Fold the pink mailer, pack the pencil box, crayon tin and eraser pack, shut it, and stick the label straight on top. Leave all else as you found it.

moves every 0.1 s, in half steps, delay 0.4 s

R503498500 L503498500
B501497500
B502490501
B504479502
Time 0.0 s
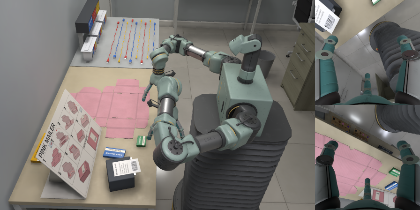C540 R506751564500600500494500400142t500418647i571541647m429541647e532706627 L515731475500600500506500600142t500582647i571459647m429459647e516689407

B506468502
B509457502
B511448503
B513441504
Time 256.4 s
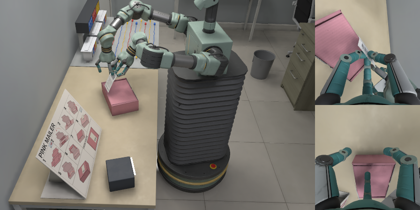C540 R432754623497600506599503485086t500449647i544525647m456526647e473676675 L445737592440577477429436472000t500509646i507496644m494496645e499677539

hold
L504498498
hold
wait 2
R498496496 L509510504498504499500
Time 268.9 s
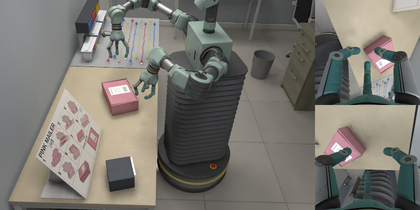C540 R446736646502596471574518564086t500449647i544525647m456526647e485675721 L487736546468595505412472461041t500528647i524485647m476486647e548680487

hold
hold
hold
hold
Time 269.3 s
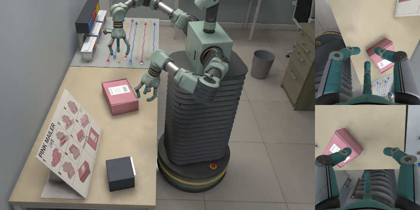C540 R446734649501596473576517563086t500449647i544525647m456526647e487674723 L489734541470595506412475460041t500528647i524485647m476486647e553681485

hold
hold
hold
hold
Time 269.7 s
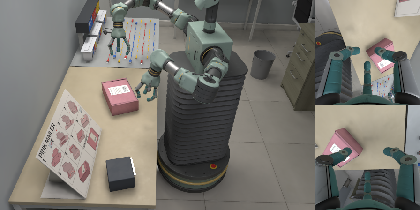C540 R446734649501596473576517563086t500449647i544525647m456526647e487674723 L489734541470595506412475460041t500528647i524485647m476486647e553681485

hold
hold
hold
hold
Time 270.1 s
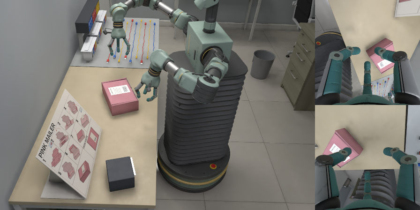C540 R446734649501596473576517563086t500449647i544525647m456526647e487674723 L489734541470595506412475460041t500528647i524485647m476486647e553681485

hold
hold
hold
hold
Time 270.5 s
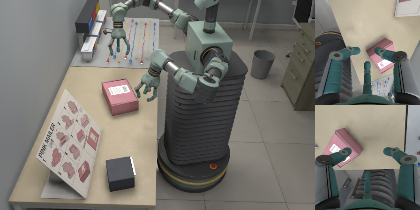C540 R446734649501596473576517563086t500449647i544525647m456526647e487674723 L489734541470595506412475460041t500528647i524485647m476486647e553681485

done
